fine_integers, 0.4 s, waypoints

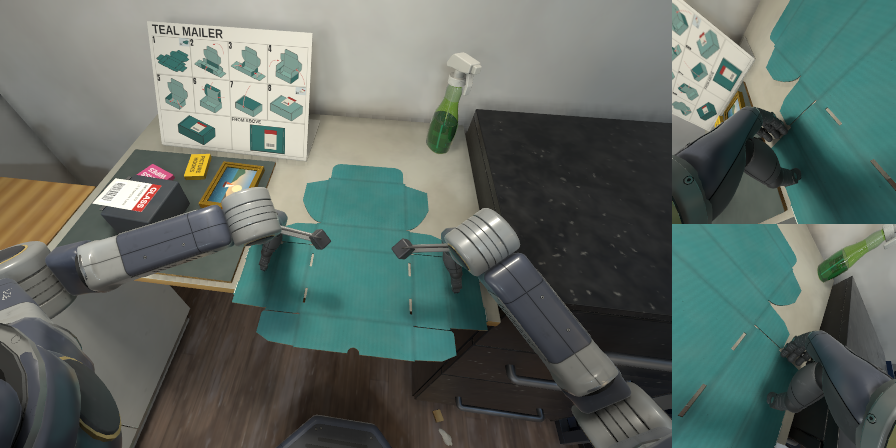R 450 -177 922, -12 -24 -96, 99 0 -13, 61, tips 15 9 124, 21 85 126, 4 85 125, -12 85 122, -28 86 109. L 447 198 921, -14 23 -96, -99 -1 14, 59, tips 15 -9 125, 21 -82 125, 4 -84 125, -12 -85 121, -27 -84 111. Base. Head 8 52. Camera 107 10 1475, 61 9 -79, 14 -99 0
44963,-17653,92197,21257,21652,-4018,6086,1515,920,12437,2136,8537,12563,400,8475,12522,-1250,8505,12157,-2781,8636,10903,44687,19755,92081,-21475,21572,4059,5893,1495,-905,12455,2120,-8197,12498,392,-8399,12523,-1248,-8503,12143,-2698,-8430,11054,0,0,0,1389,9060

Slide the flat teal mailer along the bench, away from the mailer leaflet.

48311,-15789,95346,22329,21645,-3993,5870,1538,916,12441,2108,8182,12567,402,8428,12566,-1256,8569,12150,-2780,8640,10901,42995,18106,94509,-21231,21791,3256,4605,1506,-1557,12457,2120,-7294,12508,395,-7603,12528,-1246,-7696,12144,-2703,-8617,10882,11,-5,1,1373,9060
